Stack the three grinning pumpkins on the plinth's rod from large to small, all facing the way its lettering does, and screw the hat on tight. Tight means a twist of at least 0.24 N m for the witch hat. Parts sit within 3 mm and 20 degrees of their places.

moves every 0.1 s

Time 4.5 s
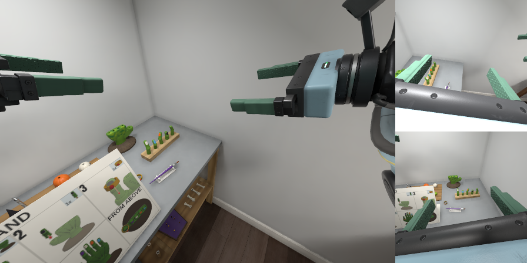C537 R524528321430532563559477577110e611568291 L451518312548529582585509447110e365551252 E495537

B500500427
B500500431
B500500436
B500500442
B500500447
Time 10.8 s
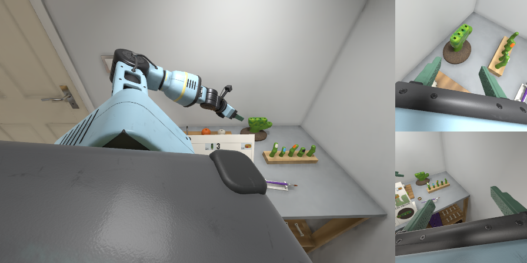C538 R595527219551532580586477454110e578568126 L552601413572559538545503411075e450533365 E575538

L473527534498494505500e509499503
L478520523498496505500e509496502
L485512512498498504500e509492501
L489508507498498503500e509490500
L489506508499498502500
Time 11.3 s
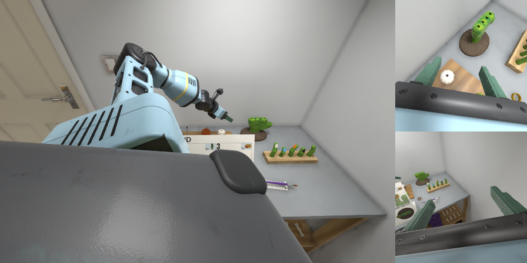C538 R595528219551532580586477454110e578568126 L542609423565565540550503413075e454529365 E575538

L489508507498499503500
L490508507498499503500
L491510506498500503500
L486512506497500504500
L477516506495500507500
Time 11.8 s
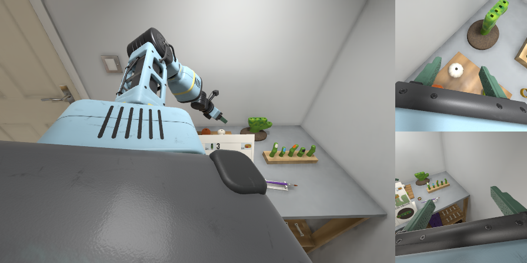C538 R595527219551532580586477454110e578568126 L535615427560571537550502414075e468521365 E575538

L471521505494500509500e532493499
L467523504492501511500e530500500
L463524504491501512500e530506501
L467522502492501511500e525509501
L478515501495501507500e516509501
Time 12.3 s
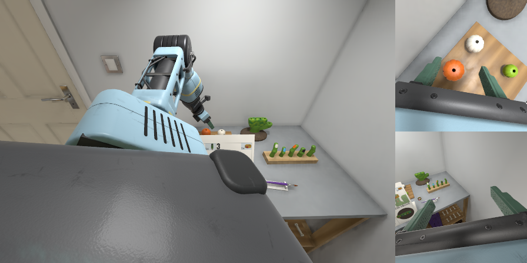C538 R595528219551532580586477454110e578568126 L518627429546585525549500413075e484521365 E575538

L488508501497500504500e508506501
L495502501499500502500e504502500
hold
hold
L501500500
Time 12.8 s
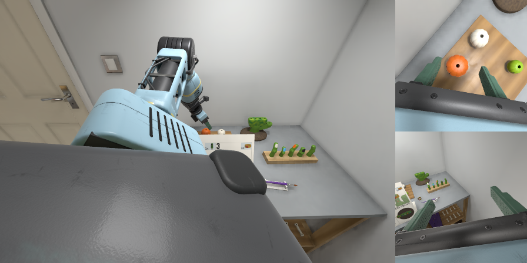C538 R595527219551532580586477454110e578568126 L516628429544587524548500412075e486523365 E575538

L501502501500504500500
L501505502500508500500
L502511502500511500500
L501519503500512500500
L500528502500508500500
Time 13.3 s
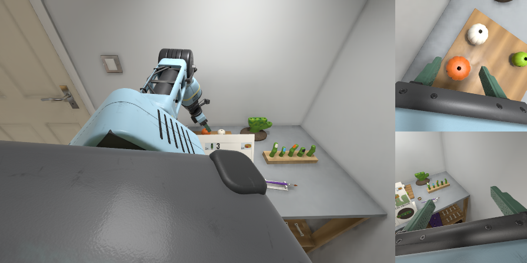C538 R595527219551532580586477455110e578568126 L517635430547587517533500406075e485530368 E575538

L499532501
L500527500
L500518500e501517502
L500509500
hold
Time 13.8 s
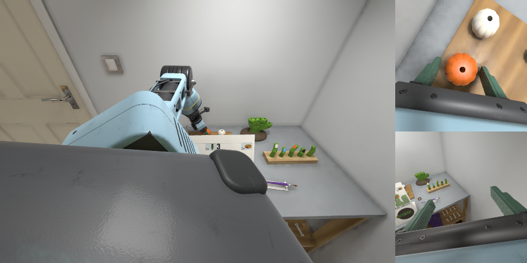C538 R595528219551532580586477454110e578568126 L517646430547587516532500405075e484542369 E575538

hold
L499500500
L499500500500500500472
L500500500
hold
